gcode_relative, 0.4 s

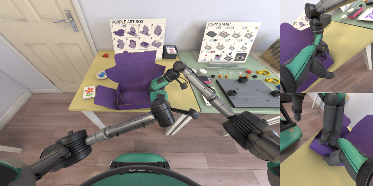R 493 -99 787, 0 0 -100, -17 99 0, 4, tips 15 39 122, 22 58 125, 4 58 125, -12 58 120, -28 56 109. L 393 -104 847, 17 -4 -99, -97 15 -17, 80, tips 15 1 124, 21 -94 125, 4 -94 125, -12 -95 122, -27 -94 107. Base. Head 0 45. Camera 138 0 1279, 61 0 -80, 0 -100 0

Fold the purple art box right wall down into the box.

T1 G91 G1 X-0.8 Y-0.7 Z0.0 A0.0 B0.0 C0.0 S0.0
T2 G91 G1 X0.2 Y0.0 Z-2.8 A0.0 B0.0 C0.0 S79.5
